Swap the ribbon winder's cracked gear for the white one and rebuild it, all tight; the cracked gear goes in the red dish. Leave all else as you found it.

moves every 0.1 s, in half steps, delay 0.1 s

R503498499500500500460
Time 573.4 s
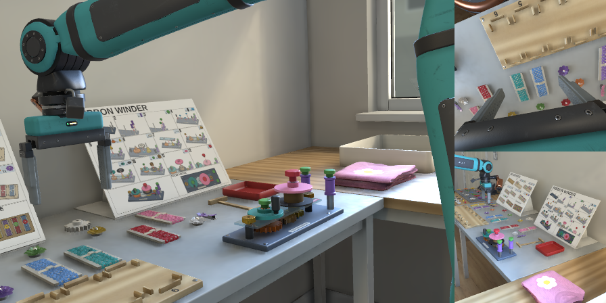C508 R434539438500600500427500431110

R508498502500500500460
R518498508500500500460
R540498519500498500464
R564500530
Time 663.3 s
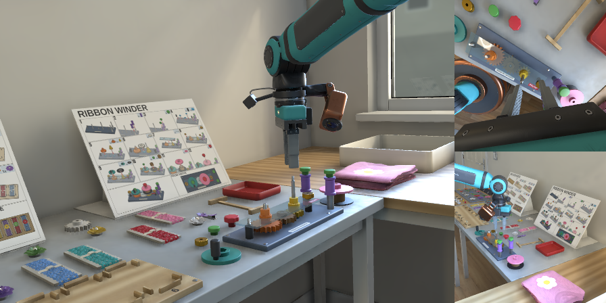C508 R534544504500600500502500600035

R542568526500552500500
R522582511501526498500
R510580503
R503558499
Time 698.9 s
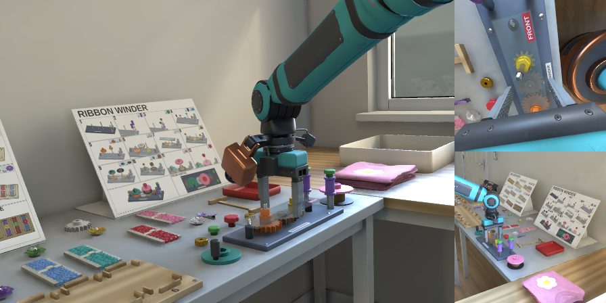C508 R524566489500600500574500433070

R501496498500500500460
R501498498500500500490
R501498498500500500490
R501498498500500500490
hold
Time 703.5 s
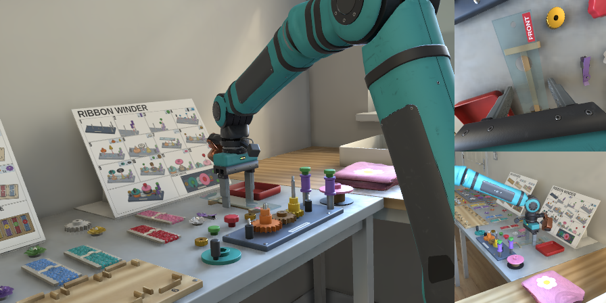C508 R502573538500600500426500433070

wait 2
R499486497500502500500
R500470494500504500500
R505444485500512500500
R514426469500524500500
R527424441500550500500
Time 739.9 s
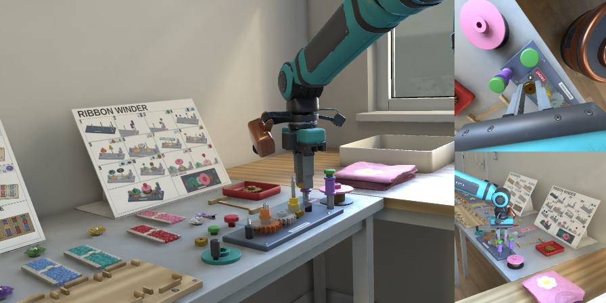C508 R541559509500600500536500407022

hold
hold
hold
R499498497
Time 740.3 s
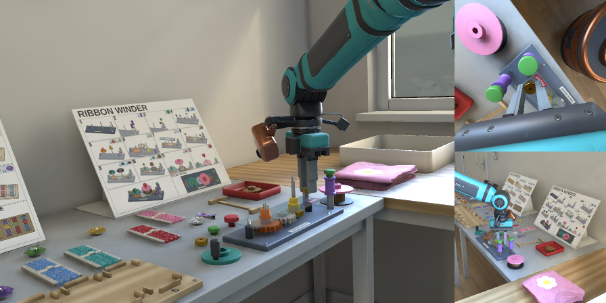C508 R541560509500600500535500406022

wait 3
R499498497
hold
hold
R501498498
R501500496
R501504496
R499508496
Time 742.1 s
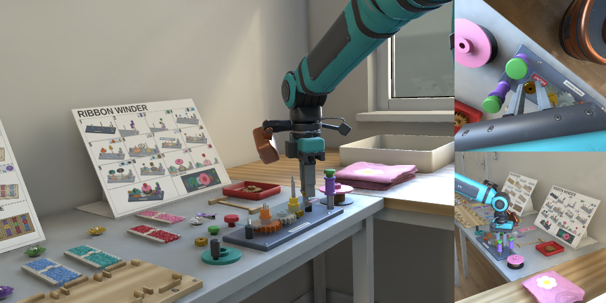C508 R541562509500600500502500400022

R499500497502634501500
R499500497500634500500
R501500498500636500500
R501500498500636500500
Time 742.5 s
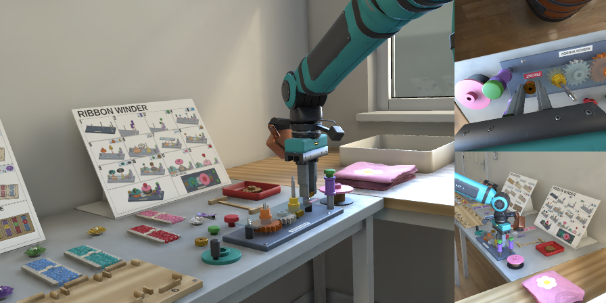C508 R541562509500600500421500438022

R501500498500636500500
R501500498500636500500
R501500498500636500500
R501500498500636500500
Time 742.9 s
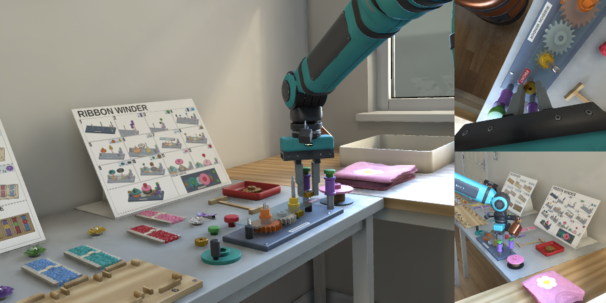C508 R541562509500600500401500517022

R501500498500634500500
R501500498500634500500
R501500498500634500500
R501500498500636500500
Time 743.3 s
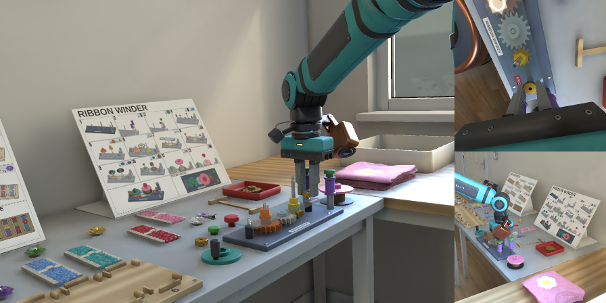C508 R541562509500600500445500584022

R501500498500636500500
R501500498500636500500
R501500498500636500500
R501500498500636500500
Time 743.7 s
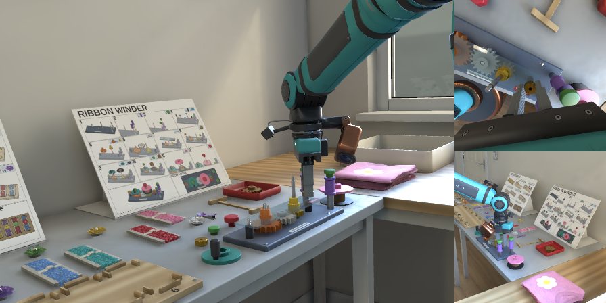C508 R541563509500600500525500597022

R501500498500630500500
R501500498500600500500
R501500498500564500500
R501500498500532500500
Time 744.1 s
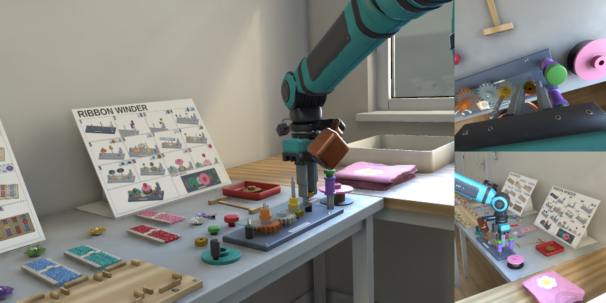C508 R541563509500600500576500565022

R501500498500514500513
hold
hold
hold
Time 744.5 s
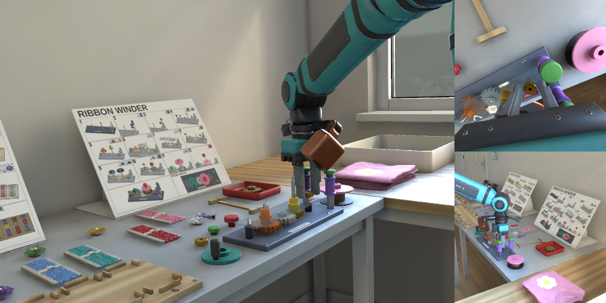C508 R541563509500600500582500557035

R501496498500492500500
R499496497500454500500
R499496497500412500500
R499498497500380500500
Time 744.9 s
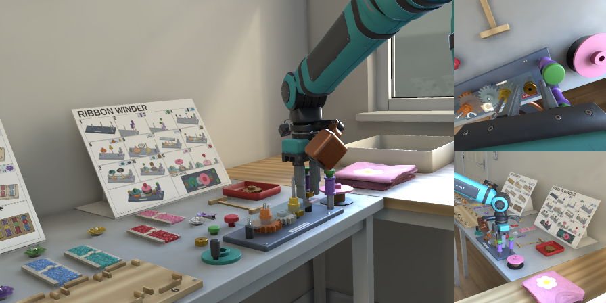C508 R541563509500600500566500575035

R501498498500370500500
R501498498500368500500
R501496496502370501500
R501496496502370501500
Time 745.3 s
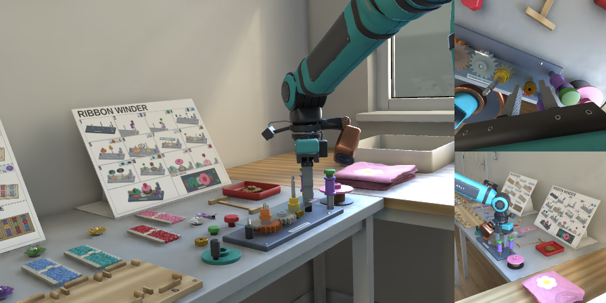C508 R541563509500600500492500600035

R501496496502368501500
R499498497501368498500
R499498497501368498500
R499496497500368500500
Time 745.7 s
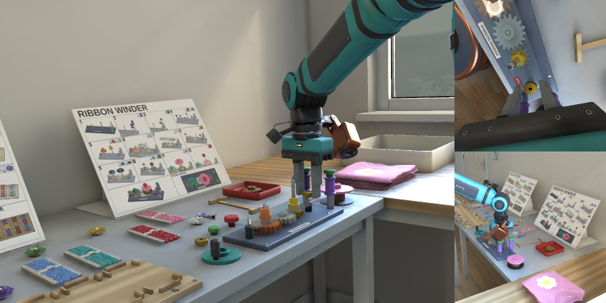C508 R541563509500600500422500562035

R501496498500368500500
R501496498500370500500
R501498498502370501500
R501498498500370500500
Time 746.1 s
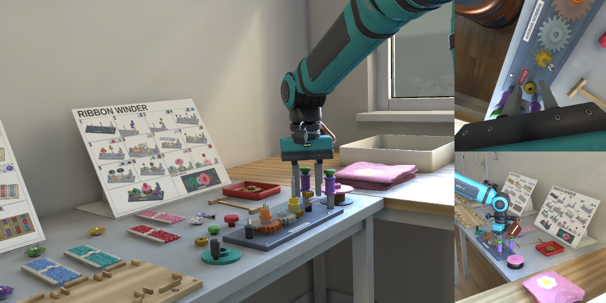C508 R541563509501600500401500486035

R501496498500368500500
R501496498500368500500
R501496498499368502500
R501498498499368502500
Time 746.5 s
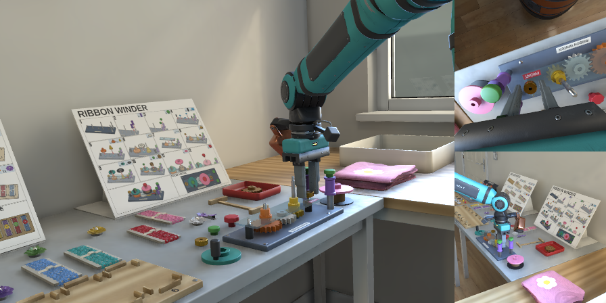C508 R541563509501600500434500425035

R499498497500368500500
R499498497500370500500
R499496496500370500500
R501496498500370500500
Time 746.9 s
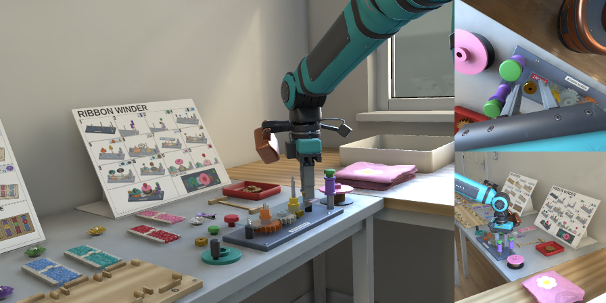C508 R541563509500600500510500400035

R501496498500368500500
R501498498500368500500
R501498498500368500500
R501498498500386500500
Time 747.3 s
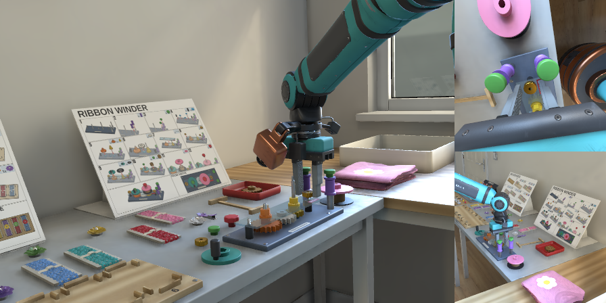C508 R541563509500600500585500447035

R501496498500414500500
R499496497500448500500
R499498497500476500465
hold
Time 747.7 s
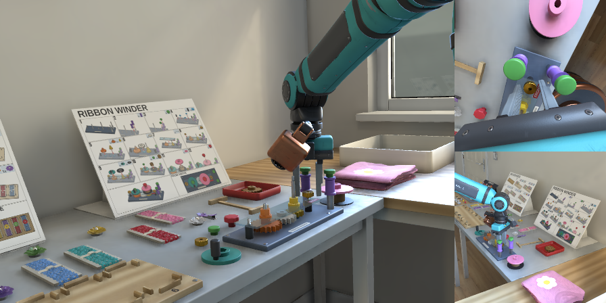C508 R541563509500600500599500485029

R501498498
hold
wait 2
R501498498500546500500
R501498498500590500500
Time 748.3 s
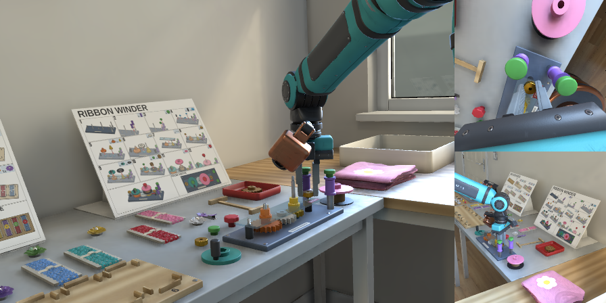C508 R541563509500600500599500485022

R501498498500624500500
R501498498500630500500
R501498498500632500500
R501498498500630500500
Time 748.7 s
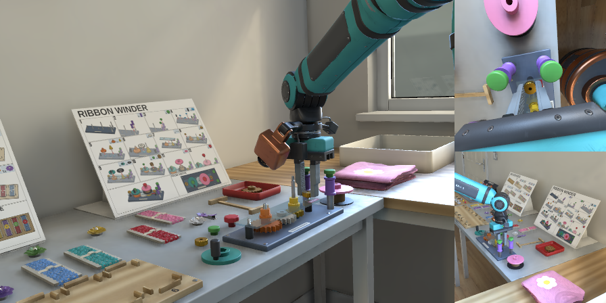C508 R541563509500600500563500423022

R501498498500630500500
R501498498500632500500
R501498498500632500500
R501498498500632500500
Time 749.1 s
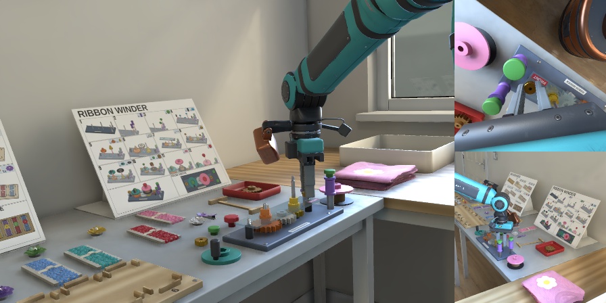C508 R541563509500600500487500401022

R501498498500632500500
R501498498500632500500
R501498498500632500500
R501498498500630500500
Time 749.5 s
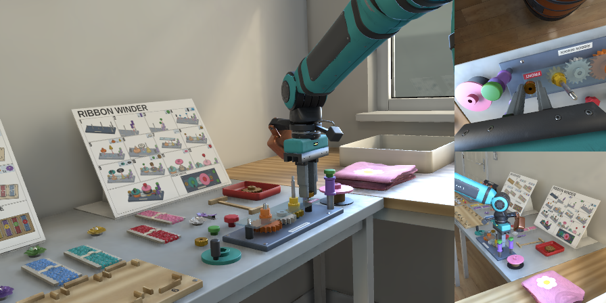C508 R541563509500600500419500441022

R501498498500630500500
R501498498500632500500
R501498498500632500500
R501498498500632500500
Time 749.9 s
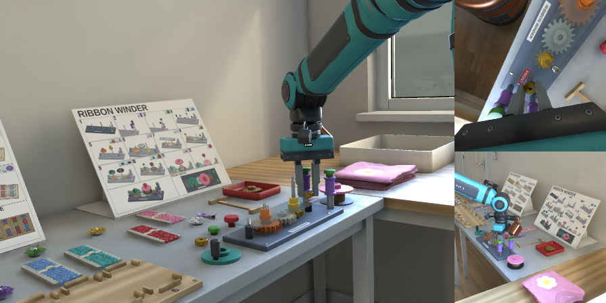C508 R541563509500600500400500508022

R501498498500632500500
R501498498500632500500
R501498498500632500500
R501498498500630500500
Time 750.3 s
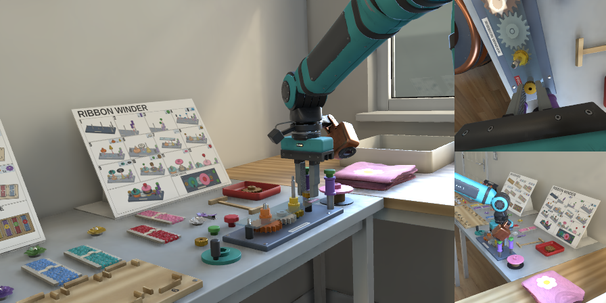C508 R541563509500600500446500584022

R501498498500630500500
R501498498500632500500
R501498498500632500500
R501498498500632500500
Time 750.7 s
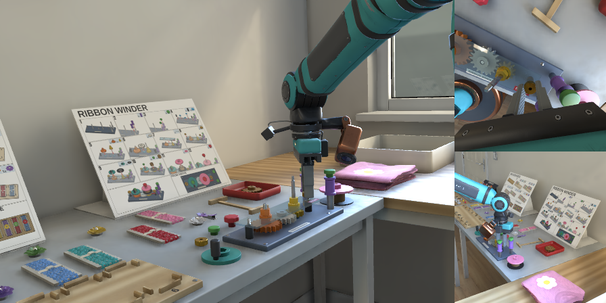C508 R541563509500600500514500599022

R501498498500614500500
R501498498500586500500
R501498498500552500500
R501498498500524500513
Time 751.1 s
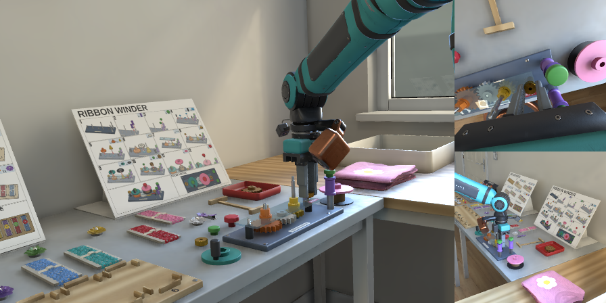C508 R541563509500600500578500562022

hold
hold
hold
hold
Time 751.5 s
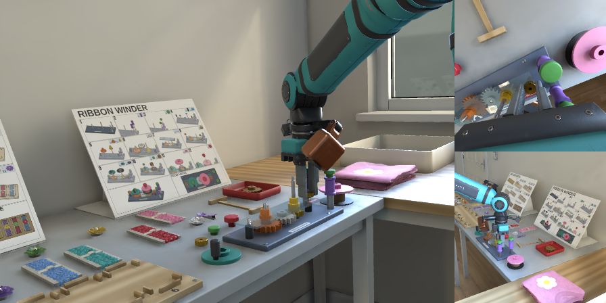C508 R541563509500600500582500557023

hold
hold
R499496497500472500500
R499496497500428500500
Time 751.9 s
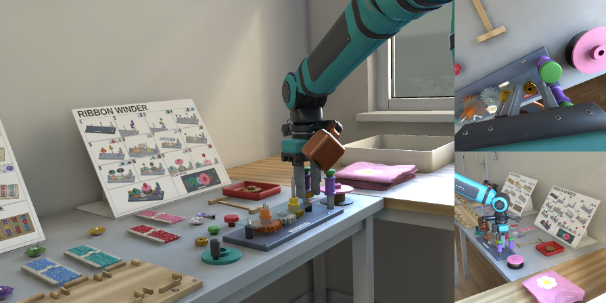C508 R541563509500600500582500558035

R499496497501390498500
R501498498501374498500
R501498498500370500500
R501498498500368500500
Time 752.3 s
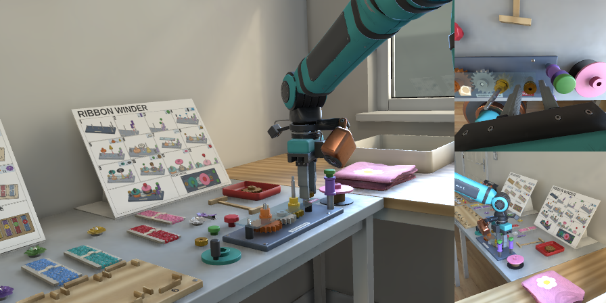C508 R541563509500600500530500595035

R501498498500368500500
R499496496502368501500
R499496496502368501500
R499496496502368501500
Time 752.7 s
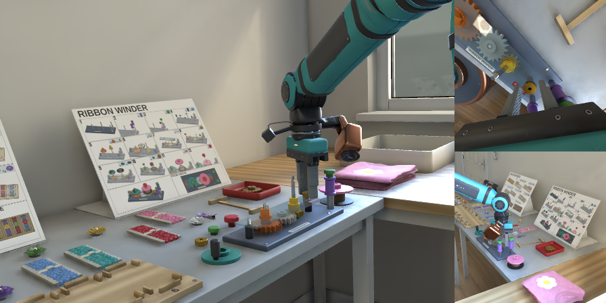C508 R541563509500600500460500592035

R501498498500368500500
R501498498500370500500
R501498498500370500500
R501496498502370501500
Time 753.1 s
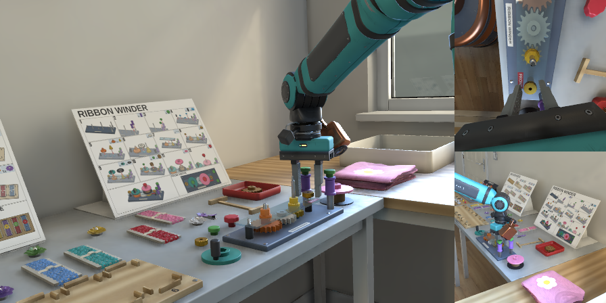C508 R541563509500600500403500525035

R501496498502368501500
R501498498500368500500
R499498497500368500500
R499498497500368500500
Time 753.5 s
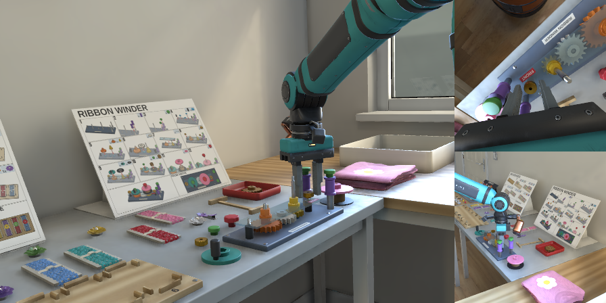C508 R541563509500600500416500446035

R501496498500368500500
R501496498500370500500
R501498498500370500500
R501498498500370500500
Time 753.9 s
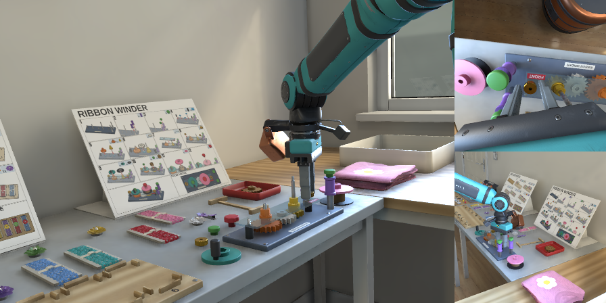C508 R541563509500600500481500402035

R501498498500368500500
R501496498500368500500
R499496497500368500500
R499498497500368500500
